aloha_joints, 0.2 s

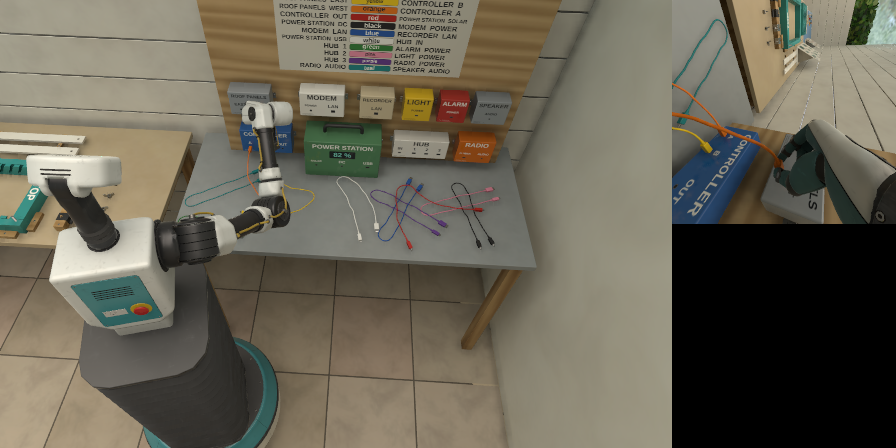R joints 42 34 89 61 -77 -88, 645 -375 1090, 74 -17 -65, 22 97 -1, 0, tips 14 35 124, 17 57 125, 7 45 63, -10 43 56, -22 42 51. Torso joints 373. Base. Camera -664 -374 2168, 59 -13 -80, -20 -98 1
[0.739, 0.595, 1.552, 1.071, -1.352, -1.539, 0.00, 0.014, 0.035, 0.124, 0.017, 0.057, 0.125, 0.007, 0.045, 0.063, -0.010, 0.043, 0.056, -0.022, 0.042, 0.051, 0.373, 0.000, 0.000, 0.000]

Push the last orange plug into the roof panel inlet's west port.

[0.736, 0.597, 1.556, 1.069, -1.349, -1.535, 0.01, 0.017, 0.043, 0.122, 0.017, 0.050, 0.123, 0.006, 0.045, 0.063, -0.011, 0.043, 0.056, -0.021, 0.041, 0.051, 0.373, 0.000, 0.000, 0.001]
